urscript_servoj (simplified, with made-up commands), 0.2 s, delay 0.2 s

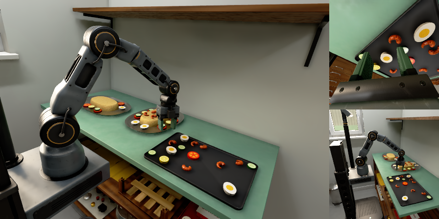R joints 21 23 105 -7 54 106, 460 -178 97, -7 -9 -99, 84 -54 -1, 53. Torso joints 471. Base. Camera -196 -584 495, 78 51 -38, 57 -82 8
servoj([0.3730, 0.3936, 1.8316, -0.1297, 0.9501, 1.8503])
rq_move(111)
set_torso([0.471])
set_base([0.000, 0.000, 0.0000])

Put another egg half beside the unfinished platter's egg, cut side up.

servoj([0.6334, 0.4645, 1.7235, -0.0912, 0.9666, 1.7003])
